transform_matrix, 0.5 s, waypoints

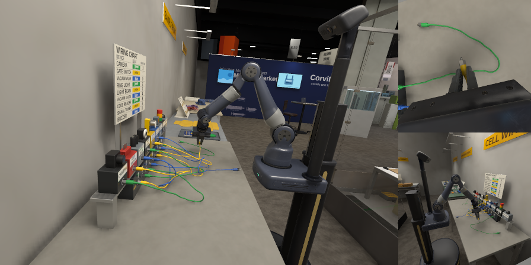R 495 -182 81, 5 -49 -87, -99 -10 0, 12. Base. Camera 505 1039 474, 0 -97 -26, -100 -2 9
matrix: 0.091 -0.995 0.048 0.495 -0.864 -0.102 -0.493 -0.182 0.495 0.003 -0.869 0.081; gripper: 0.012
base: 0.000 0.000 0.000

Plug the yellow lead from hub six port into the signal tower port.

matrix: 0.663 -0.648 0.374 0.566 -0.566 -0.762 -0.316 -0.207 0.490 -0.002 -0.872 0.113; gripper: 0.000
